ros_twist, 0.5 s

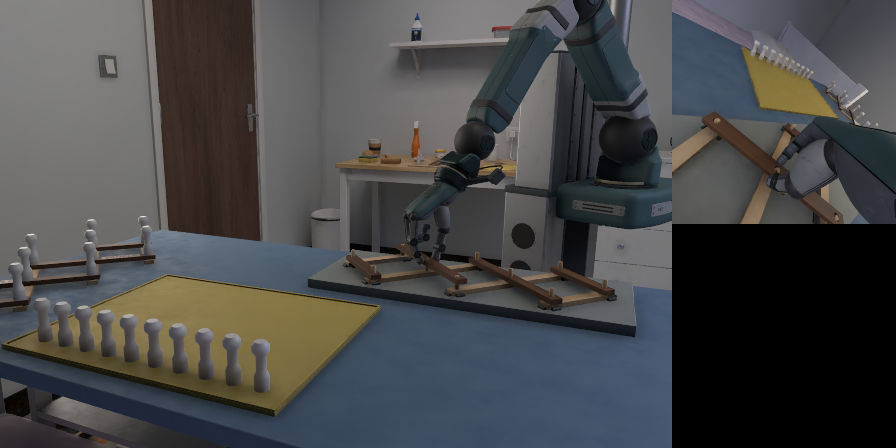R -59 -531 834, 9 -3 -100, -38 -93 -1, 8, tips 15 30 125, 16 61 125, 7 44 66. Base. Camera 605 -1329 1127, -74 64 -22, 66 75 -1

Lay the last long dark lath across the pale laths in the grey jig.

twist: {linear: {x: 0.000, y: 0.001, z: -0.023}, angular: {x: 0.00, y: 0.00, z: 0.00}}
gripper: {position: 0.000}
thumb: {thumb_x: 0.000, thumb_y: 0.000, thumb_z: 0.000}
index: {index_x: 0.000, index_y: 0.000, index_z: 0.000}
middle: {middle_x: 0.000, middle_y: 0.000, middle_z: 0.000}
cmd_vel: {linear: {x: 0.000, y: 0.000}, angular: {z: 0.000}}
